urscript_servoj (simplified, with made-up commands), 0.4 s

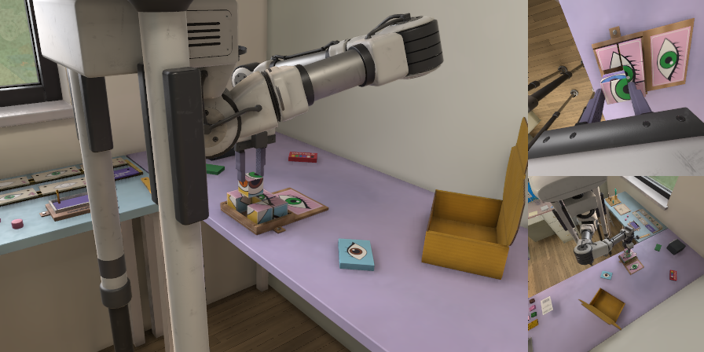R joints 28 106 -95 140 97 -74 21, 476 209 120, 1 1 -100, 100 -1 1, 43. Torso joints 616. Base. Camera -103 -607 521, 56 74 -38, 80 -60 1
servoj([0.4888, 1.8587, -1.6568, 2.4420, 1.6869, -1.2903, 0.3619])
rq_move(156)
set_torso([0.616])
set_base([0.000, 0.000, 0.0000])

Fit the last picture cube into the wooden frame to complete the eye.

servoj([0.4720, 1.8490, -1.6742, 2.4452, 1.6676, -1.2825, 0.3824])
rq_move(165)
